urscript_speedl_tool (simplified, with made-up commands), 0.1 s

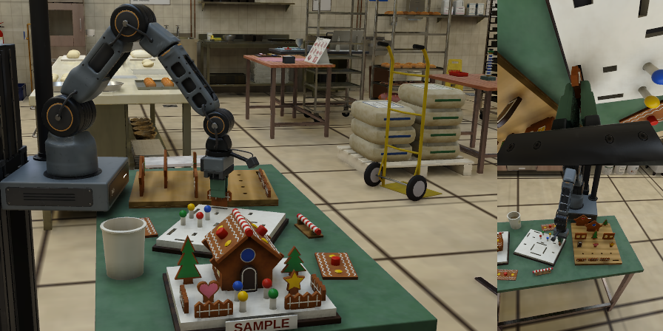R -72 486 1626, 0 100 0, -28 0 -96, 7. Base. Camera 559, 0 25 97, 100 -1 0

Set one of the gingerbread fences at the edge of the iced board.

speedl(in_tool([0.006, 0.013, 0.010, 0.00, 0.00, 0.00]), a=5)
rq_move(241)
set_base([0.000, 0.000, 0.00])
